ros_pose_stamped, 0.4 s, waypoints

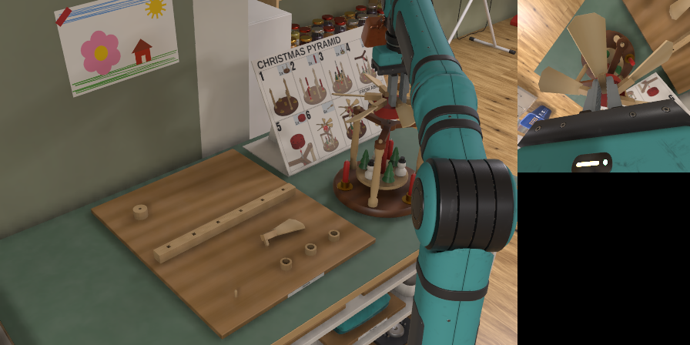R 349 -548 264, -3 -4 -100, 74 67 -5, 12. Camera -6 620 848, 43 -72 -55, -86 -52 0
pose: {position: {x: 0.3493, y: -0.5483, z: 0.2643}, orientation: {x: -0.407, y: -0.913, z: 0.026, w: 0.007}}
gripper: {position: 0.0118}

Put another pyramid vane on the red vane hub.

pose: {position: {x: 0.3497, y: -0.5481, z: 0.2547}, orientation: {x: -0.407, y: -0.913, z: 0.026, w: 0.008}}
gripper: {position: 0.0001}
